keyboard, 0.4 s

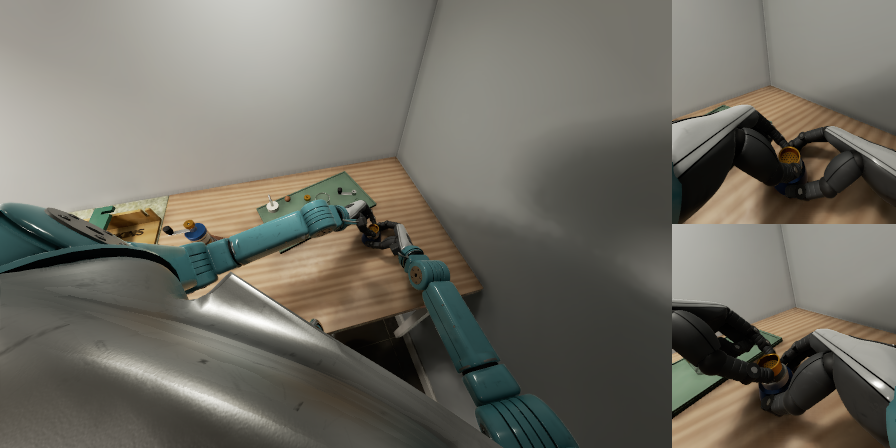R 120 582 384, -71 58 41, 51 0 86, 49, tips 16 12 125, 21 74 126, 4 78 125. L 110 543 385, 61 78 -12, -18 -1 -98, 16, tips 15 -25 124, 15 -66 125, 6 -45 62. Base. Head 30 54. Camera 606, 0 81 59, 100 0 0

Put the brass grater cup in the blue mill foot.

R> x15 L> d1 f7 w1 l1 x15
